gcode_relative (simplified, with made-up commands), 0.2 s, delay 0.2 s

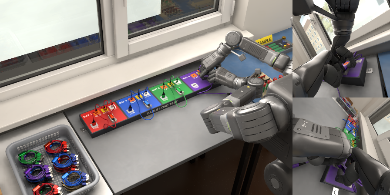R 586 -81 38, 9 -1 -100, 10 100 0, 14, tips 18 27 106, 17 67 108, 6 44 74, -10 40 66, -21 39 60. L 562 -80 54, 68 15 -71, -61 -42 -67, 0, tips 21 -44 80, 17 -47 124, 6 -43 75, -10 -40 66, -22 -39 59. Base. Camera -462 888 1160, 64 -38 -67, -51 -86 0

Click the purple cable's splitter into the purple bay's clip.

T1 G91 G1 X-0.1 Y2.4 Z-0.5 A0.1 B0.1 C1.9 S14.1
T2 M100 (index) 0.0 0.9 0.0
